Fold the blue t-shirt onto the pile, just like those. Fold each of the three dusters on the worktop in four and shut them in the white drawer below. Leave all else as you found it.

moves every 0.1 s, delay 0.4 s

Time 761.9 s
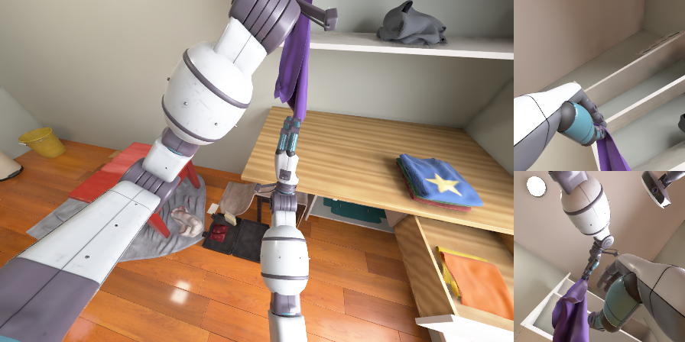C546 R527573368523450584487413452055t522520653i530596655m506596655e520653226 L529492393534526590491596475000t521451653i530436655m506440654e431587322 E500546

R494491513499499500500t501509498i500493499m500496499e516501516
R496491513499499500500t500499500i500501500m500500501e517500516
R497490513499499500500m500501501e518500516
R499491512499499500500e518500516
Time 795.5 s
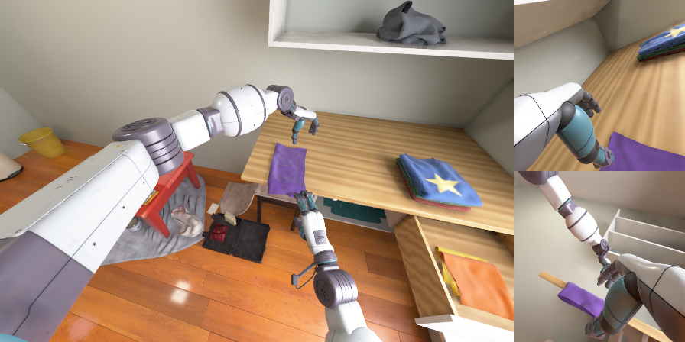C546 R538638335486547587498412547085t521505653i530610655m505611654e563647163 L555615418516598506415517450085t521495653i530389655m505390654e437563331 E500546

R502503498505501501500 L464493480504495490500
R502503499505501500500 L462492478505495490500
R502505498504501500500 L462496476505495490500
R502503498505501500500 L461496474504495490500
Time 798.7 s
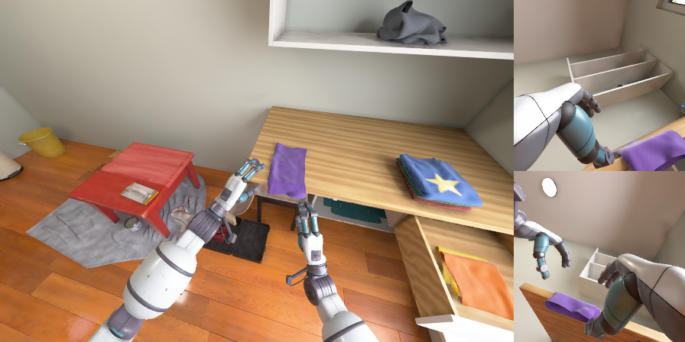C546 R542644333488497599498400496085t521505653i530610655m505611654e584648176 L501622357566527570486596476085t521495653i530389655m505389654e396646224 E500546

R500503503506500498500 L504518494512498496500
R501502504506500498500 L506517494512498497500
R500503503506500498500 L508517495511499497500
R499501504506500498500 L508517495511499496500
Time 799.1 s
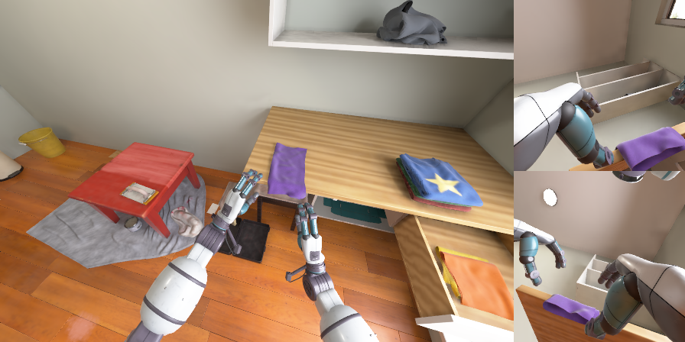C546 R542645334488487599497401487085t521505653i530610655m505611654e584649181 L501629353565509575496600492085t521495653i530389655m505389654e410652213 E500546

R499502504506500499500 L509516496511499496500
R499502504505500499500 L510516496510499497500e511503514
R499502504505500498500 L510515497509499498500e501501519
R500502503505500498500 L509514498509499498500e502500519
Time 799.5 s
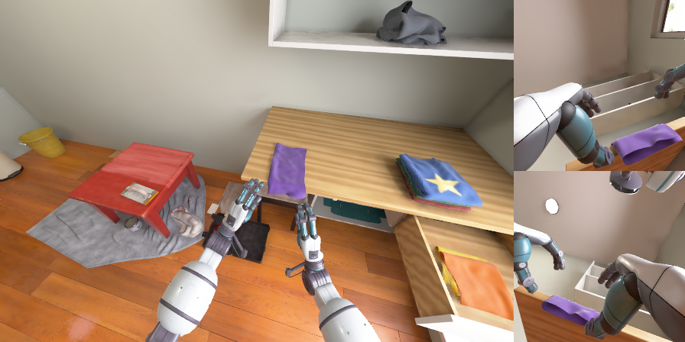C546 R542646335488479597494403478085t521505653i530610655m505611654e585650187 L503635350563492577502600509085t521495653i530389655m505389654e420655212 E500546

R500501503505500499500 L509512498509499497500e510500517
R500501504504500499500 L509513498508499497500
R499501503504500499500 L509512498507499498500
R500501503503500499500 L507509499505500499500
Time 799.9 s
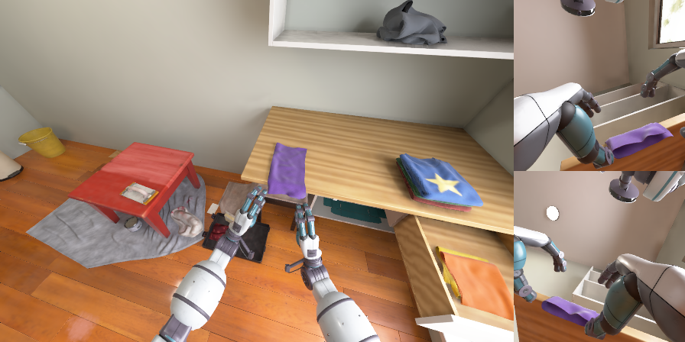C546 R541646337487472595491405470085t521505653i530610655m505611654e585652192 L506641348561478576506597523085t521495653i530389655m505389654e426656217 E500546

L504504500503500499500
hold
hold
hold
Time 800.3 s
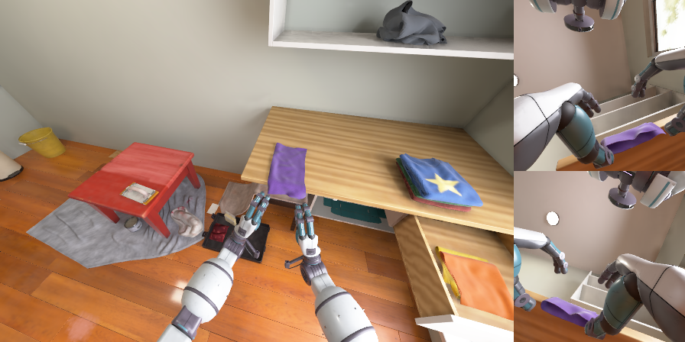C546 R541647338487466593490407464085t521505653i530610655m505611654e584652196 L509646347559467574509593534085t521495653i530389655m505389654e431657223 E500546

R500500503501500500500 L502500503
R500500507502500499500 L504500506502500500500
R500499510503500499500 L505500508503500499500
R500499511503500499500 L506499509503501499500
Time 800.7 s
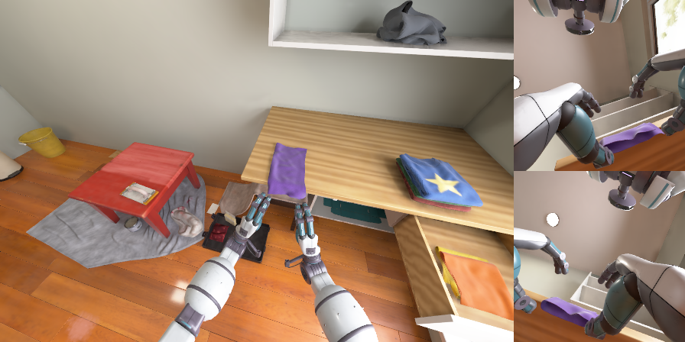C546 R541647338487465593490407464085t521505653i530610655m505611654e584653197 L510646347558465573510593536085t521495653i530389655m505389654e433657225 E500546

R500499512503500499500 L507498510504501499500
R500499513504500499500 L507498511504500500500
R501498514504499499500 L507498512504500500500
R501498515504499499500 L507499513504500499500
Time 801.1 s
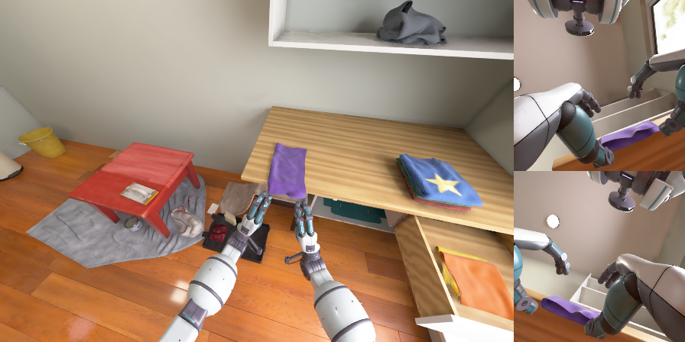C546 R541646341487462592489409461085t521505653i530610655m505611654e584653200 L511646350558463572511592538085t521495653i530389655m505389654e435657227 E500546

R501497516503500499500 L508497515503500499500
R501497517 L508497515502500500500
R501497515501500500500 L506496514502500500500
R501496514502500500500 L506496513
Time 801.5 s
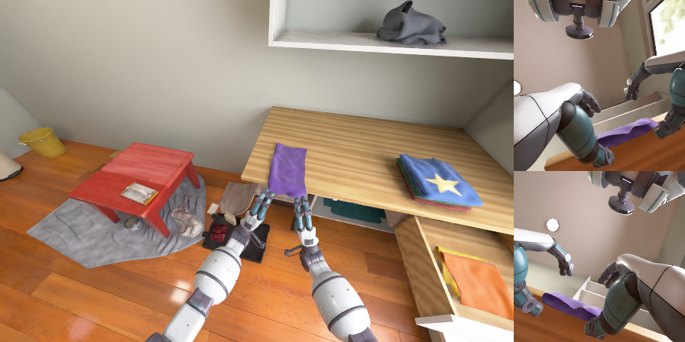C546 R542645346485458589488411456085t521505653i530610655m505611654e583654208 L514645354558458570512589544085t521495653i530389655m505389654e438656235 E500546

R501495510 L505495510
R501493506 L503494506501500500500
R500491503500500499500 L500492502
R500490501 L500490501
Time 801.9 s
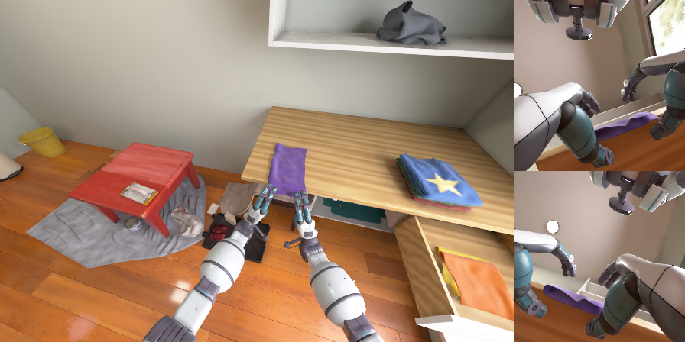C546 R542644353485455588487413453085t521505653i530610655m505611654e582654216 L517644360558455568513587547085t521495653i530389655m505389654e443654243 E500546

R501490501 L500490501
R501491500 L500490501
R500493500 L499494500
hold
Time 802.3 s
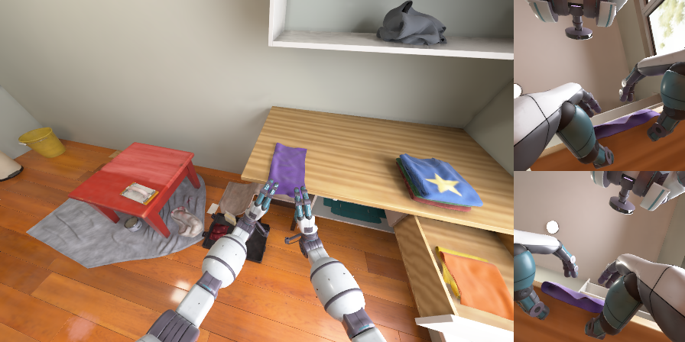C546 R543641355485454587487413452085t521505653i530610655m505611654e582654219 L518641362558454567513587548085t521495653i530389655m505389654e444654246 E500546

hold
hold
hold
hold
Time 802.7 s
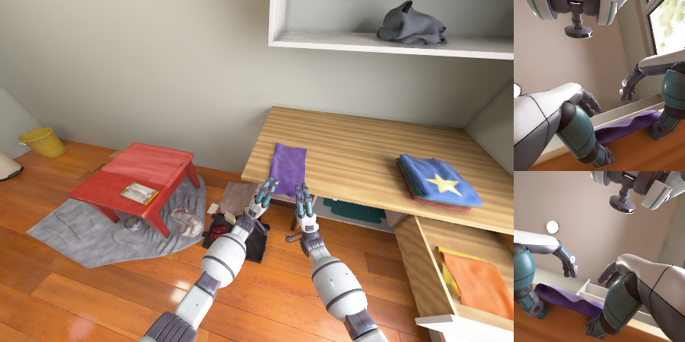C546 R543638355485454588486413452085t521505653i530610655m505611654e583654218 L518638362558454567513587548085t521495653i530389655m505389654e443654245 E500546

R500501500t500501500i500499500m500498500 L501500499500500499500t500499500m500501500
R500502499501500501500t500505500i500495500m500495500 L501501498t500496500i500504500m500505500
R500503498t500508500i500492500m500492500 L500502497t500492500i500507500m500508500
R499503497t500510500i500490500m500490500 L499503497t500490500i500510500m500510500
R499503497t500511500i500489500m500489500 L499502497t500490500i500510500m500511500
R499502497t500510500i500489500m500489500 L499502497t500490500i500510500m500511500
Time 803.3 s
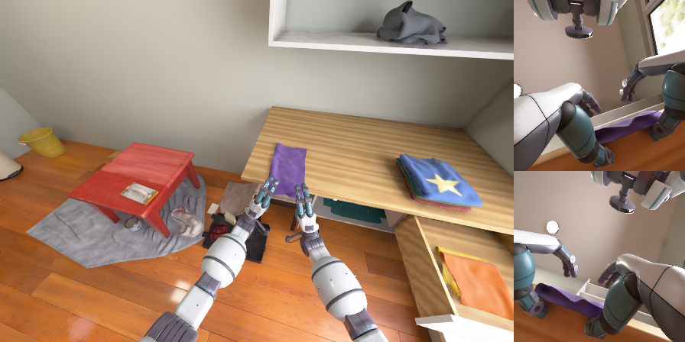C546 R543638355485454587487413452083t521506653i530610655m505610654e583654218 L518638362557454567513587548084t521494653i530389655m505390654e443654245 E500546

R500502497t500509500i500489500m500489500 L499502497t500491500i500510500m500511500
R499502497t500509500i500489500m500490500 L499502497t500491500i500511500m500511500
R499502497t500496500i500489500m500490500 L500502497t500503500i500511500m500511500
Rt500503500i500497500m500499500 L500501497i500506500m500505500
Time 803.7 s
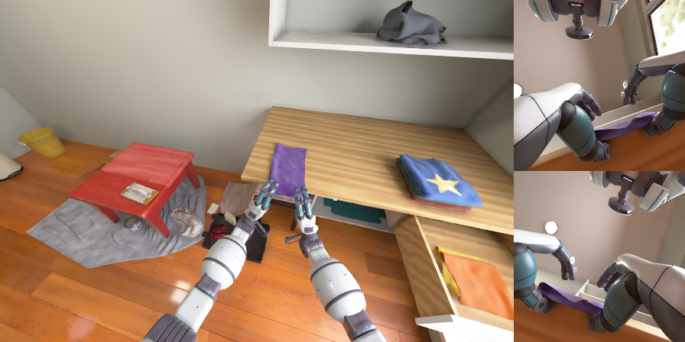C546 R542639354485453587487414451058t521518653i530597655m505597654e582654217 L518639361557454567513587548060t521483654i530401655m505403654e444654244 E500546

R500501497t500508499i500497499m500499500 L499501497i500506500m500504500
R499501497t501511499i500498499m500499500 L499501498t501490499i500504499m500501500
R499501497t500508498i500496499m500497499 L499501498t500496500m500501500
R499500498t500506499i500496499m500496499 L500500497t500495500
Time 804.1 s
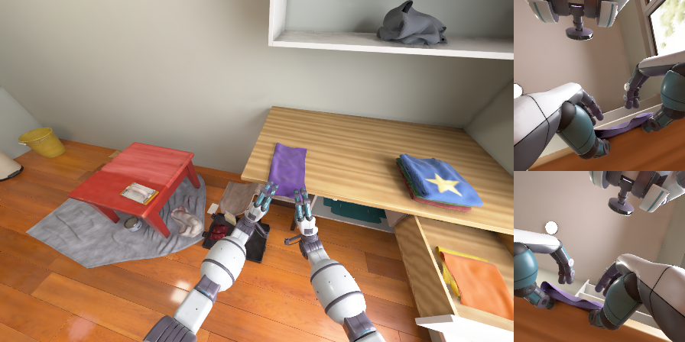C546 R542640353485453587487414451041t521522654i530583655m505584654e582654216 L518640360557454567513587548042t521479654i530415655m505417655e443654243 E500546

R500499498t500503500i500498500m500498500 L499500497t500495500
R500499498t500502500i500499500m500498500 L499499498t500493500
R500499498t500503500i500498500m500498500 Lt500493500
Rt500500501i500502501m500500501 L500498500t500494500i500499501
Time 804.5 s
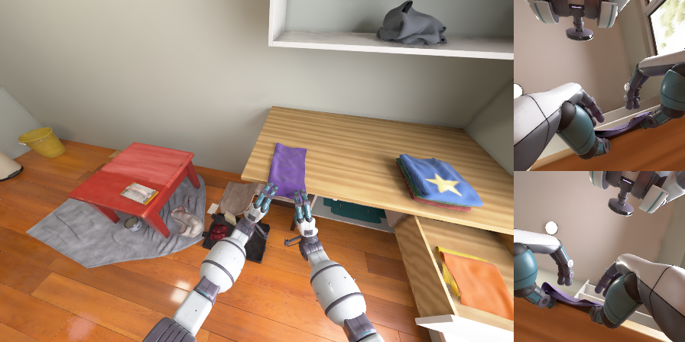C546 R542640352485453587487414451029t522532652i530580654m505583654e582654216 L517640359557454567513587548036t522475653i530420654m505419655e443655242 E500546

R500498500t500503500i500500501m500499500 L500497500t500493499i500503500m500503500
R500496500t501513497i500493498m501495499 L500496500t500493498m500504499
R500495500t499500500i500501500m500501500 L500495500t499495499i500499500m501500500
R500496500t499496501i500504501m500502501 L501493501t499493499m500498500
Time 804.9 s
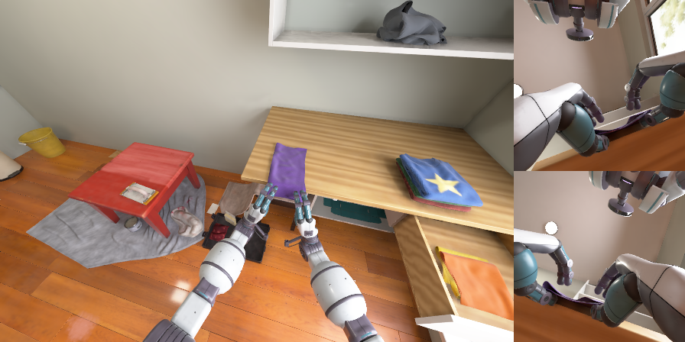C546 R542640351485453587487414451023t522536652i530578653m505580654e582654215 L517640358557454568513587548030t522469654i530420654m505419655e442655242 E500546

R500497500 L501494501t499491499
Rt500497501 Lt499489499
Lt499487498
Lt499486498
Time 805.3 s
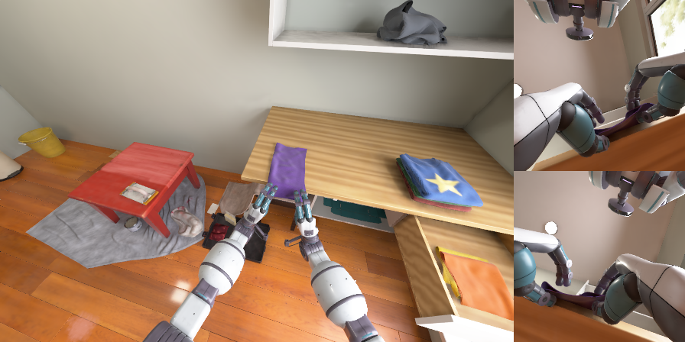C546 R542638351485453587487414451017t522540652i530577654m506579654e582654214 L517639358558454568513587547030t522471654i530421654m506421654e442655241 E500546

Lt499485497
Lt498484497
Rt500502500i500498500m500498500 L501495501t499488498i500502500m500502500
R500501499t500506500i500495500m500495500 L501496500t499493499i500505500m500505500
Ri500495500m500494500 L500497499t499494499i500505500
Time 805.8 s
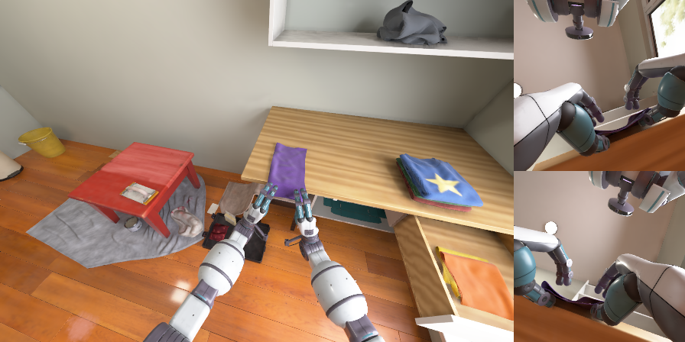C546 R542638351485453587487414451025t521535653i530580655m506580655e583654214 L517639358558455568513588547032t522471654i530419655m506419654e441655240 E500546

R500501500t500505500i500494500m500494500 L500498498i500505500m500505500
R500501500t500505500i500494500m500494500 Li500505500m500505500
Rt500505500i500494500m500494500 L500499498i500505500m500505500
Rt500505500i500494500m500494500 Li500506500m500505500
Rt500505500i500494500m500494500 L500499500i500506500m500505500
R500500501t500505500i500494500m500494500 L500499501i500506500m500505500
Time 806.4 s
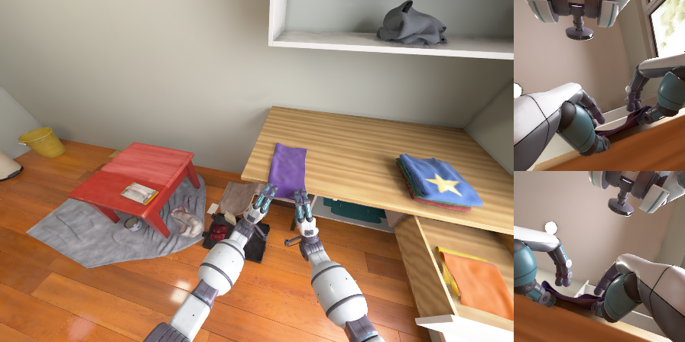C546 R542638351485453587487414451013t521541653i530575655m506574655e583654214 L517639357558454568513587547028t522473655i530424655m506425654e441655240 E500546

Rt500505499i500493499m500494499 L501498502i500506500m500505500
Rt500507499 L501498502i500506499m500505500
R500499500t500508498i500492498 L501498502i500505499m500505500
Rt502520493i499485494m501494497 L501497502t500485497i499505498m500502499
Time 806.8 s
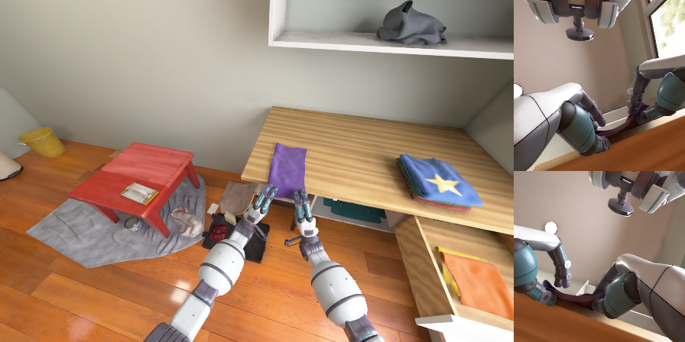C546 R542639351485453587487414451000t522547654i530567655m506567655e582654214 L517639357558454568513587548021t521473655i530431655m506431655e442655240 E500546

Rt503531488i498478491m501490495 L501497502i499504499
Rt504535485i498477490m501489494 Lt500485497m500500499
hold
Rt503534486
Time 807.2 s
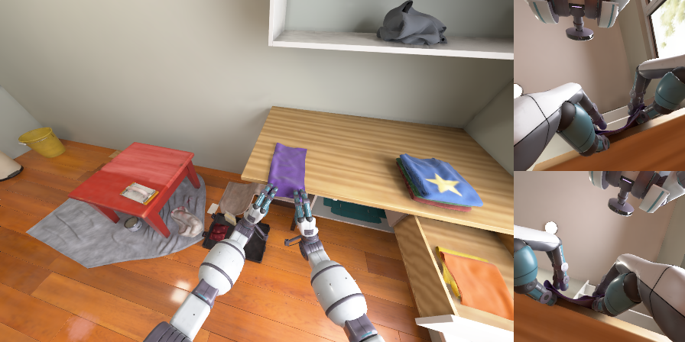C546 R542638352485453587487414451000t521546655i530565656m506563655e582654215 L517639357558454568513587547014t522472654i530438655m505437655e442655240 E500546

hold
Lt500486498
hold
Li500501500
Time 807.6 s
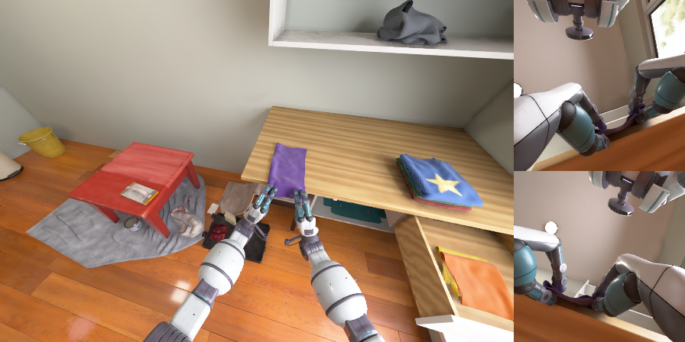C546 R542638352485453587487414451000t521547654i530564655m506561654e582654215 L517639358558455568513587547009t522470654i529442653m506438654e442655240 E500546

Lt500485497m500501500
hold
Lm500502500
L500497499
L500498497
L500498496
L499498495t500484497
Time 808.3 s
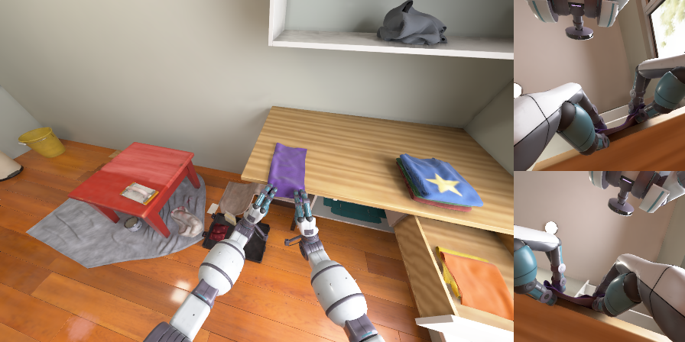C546 R542638352485453587487414451000t521547654i529564655m506561654e582654215 L517639358558455568513587547007t522469654i529445652m505439654e442655240 E500546

hold
hold
Lt500490498i500501500m501501500
Lt501490497i500502499m501502499
Lt501489498i500504499
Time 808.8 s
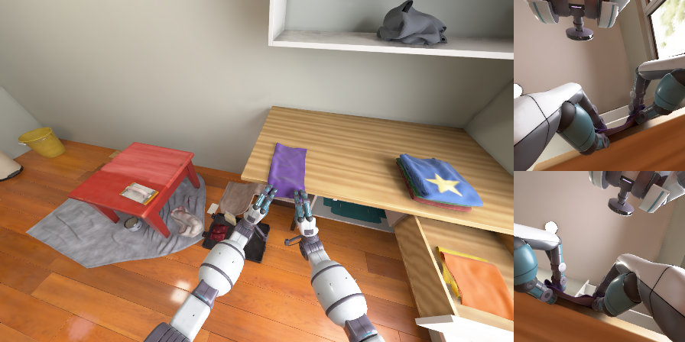C546 R542639352485453587487414451000t521547654i529564655m506561654e582654214 L517639357558454568513587547007t522469654i529445652m505440654e441655239 E500546

R500500500 L500501500t501489497i500505498m500503499
Lt501488497i500506498m500503499
Lt501486496m500504498
Lt501485496i499506498
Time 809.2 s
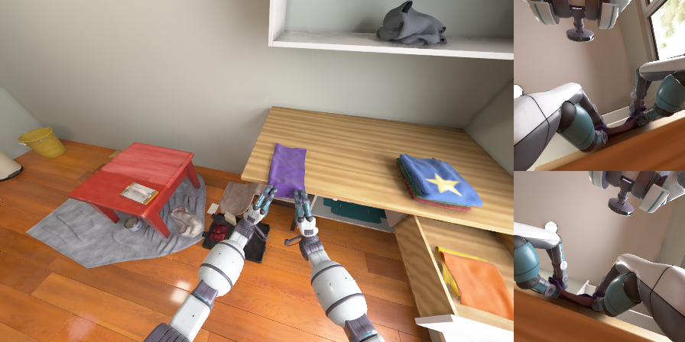C546 R542638352485453587487414451000t521547654i529564655m506560654e582654215 L517639356557454567514587548000t521461653i529441654m506440654e441655240 E500546

Lt501485496i499507497m500504498
hold
hold
hold
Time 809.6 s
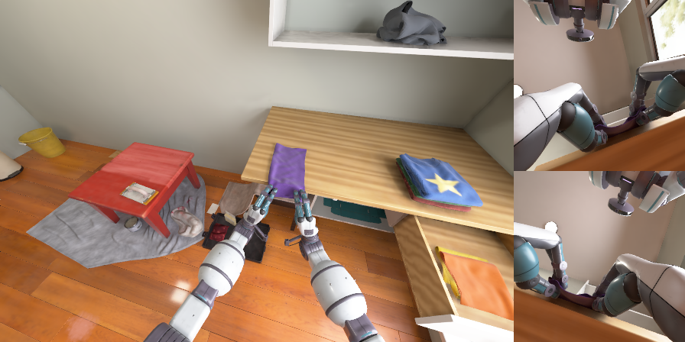C546 R542639352485453587487414451000t521547654i529564655m506560654e582654215 L517639356557454567514587548000t522460653i530441654m506440654e441655240 E500546

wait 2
R500499500499501500500 L500499500499500500500
R500495498497501500500 L500495500497500501500
R499490496495500501500 L499490499496500501500
R499487495494500502500 L499487499495500501500e487502489
R499486495494500502500 L499485499494500502500e482501490
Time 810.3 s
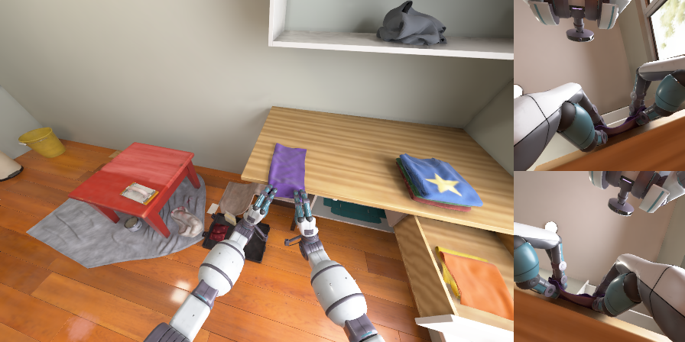C546 R542638352485453587487414451000t521547654i529564655m506560654e582654215 L517639356557454567514587548000t521461654i530442653m505440654e441655240 E500546

R499485496493500502500 L499484500493500502500t501483495i499507497m501504498e479500490
R499483497493500502500 L499484499492500502500t502480494i499509496m501505497e481499489
R499483497492500502500 L500483499492500502500t502477493i499511496m501506497e485500487
R500482498492500502500 L499481499492500502500t503474491i500513494m501507496e488501486
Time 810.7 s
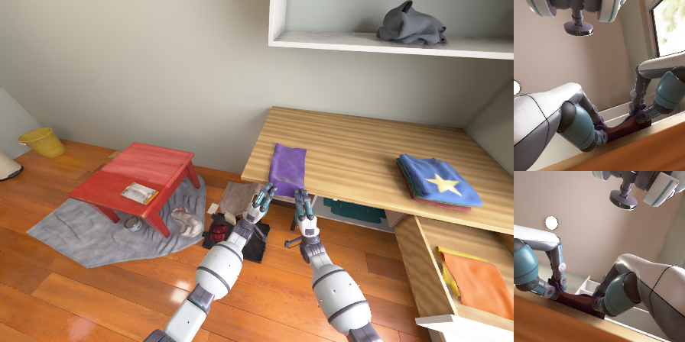C546 R541635351487459590488410458000t521547654i529564655m506560654e583654210 L517635356558459570512590542000t521461654i530442653m505440654e438656236 E500546

R500481499491500502500 L498480499492500502500t503471490i500515493m501508496e489501486
R500479499491500502500 L498480500491500502500t504470489i501518492
R500477501491499502500 L499478501491499502500m500509495
R501477504490499502500 L500478502491499502500t503470488
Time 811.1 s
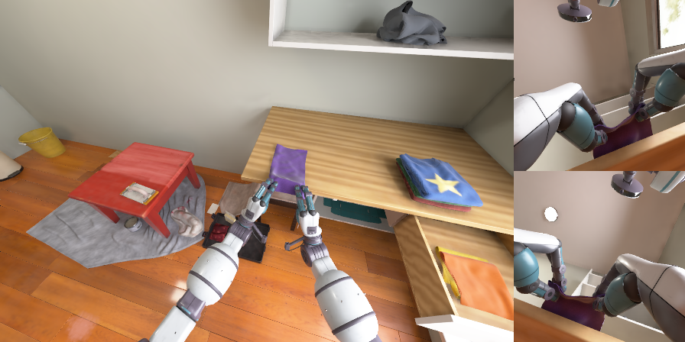C546 R541628350488469594491406468000t521547654i529564655m506560654e584653202 L517628356560469574509594532000t521460653i528441654m506440654e431656232 E500546

R502476508490499503500e501499495 L500477505490498502500
R502476510490498503500e499500499 L500476509490498502500t503473490i499516493m500508496
R502475514490498503500e496501503 L501475512490498502500t503471489i499517492
R503474517489498502500e491503506 L501475515490498502500t503469488i498518491m501509495
